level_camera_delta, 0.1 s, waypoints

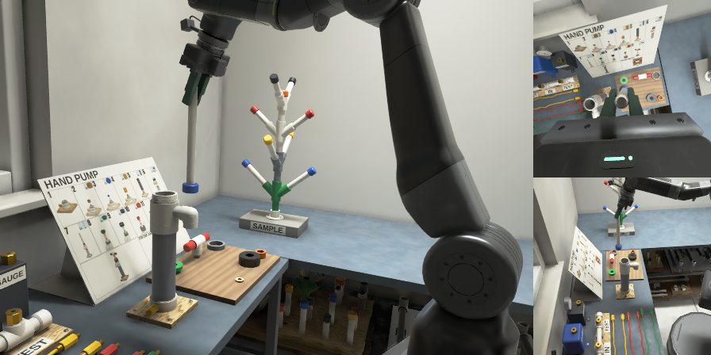R -172 21 976, -34 92 19, 48 0 88, 19. Base. Camera 476, 1 20 98, 100 -6 0

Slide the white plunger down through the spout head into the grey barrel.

R486469431499490499481 B500500500
